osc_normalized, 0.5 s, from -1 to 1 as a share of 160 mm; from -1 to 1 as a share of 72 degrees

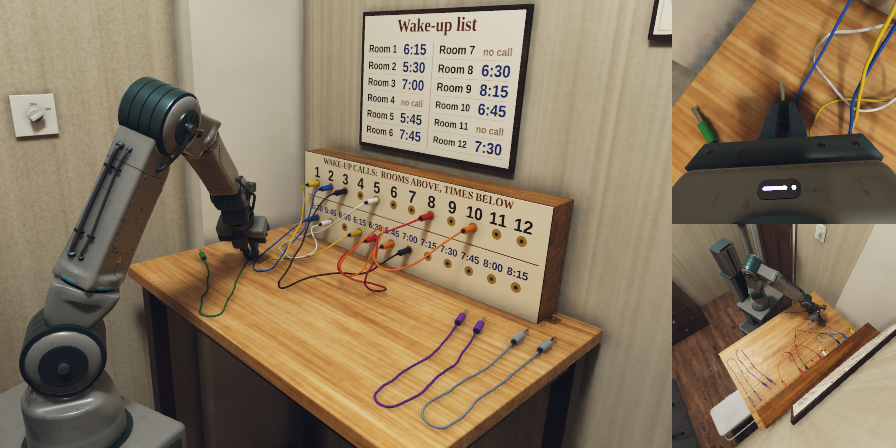R 606 72 19, 54 21 -82, 37 -93 1, 13. Camera -378 -719 497, 83 47 -31, 49 -87 2

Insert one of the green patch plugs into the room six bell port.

[-0.090, -0.131, 0.351, 0.003, 0.003, -0.049, 1.00]
